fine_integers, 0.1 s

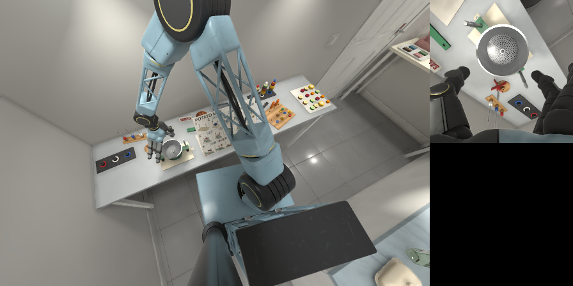R 461 396 202, 0 -1 -100, -83 56 0, 127, tips 0 -77 176, 30 124 157, 0 74 178, -30 120 161. Base. Camera 1 189 983, 44 -10 -89, -22 -97 0
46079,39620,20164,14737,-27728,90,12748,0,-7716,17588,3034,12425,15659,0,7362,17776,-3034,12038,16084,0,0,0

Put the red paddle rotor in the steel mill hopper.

48815,43311,22093,14701,-27687,87,11290,0,-7125,17593,3034,12432,15650,0,6268,17778,-3034,12442,15693,2,0,3
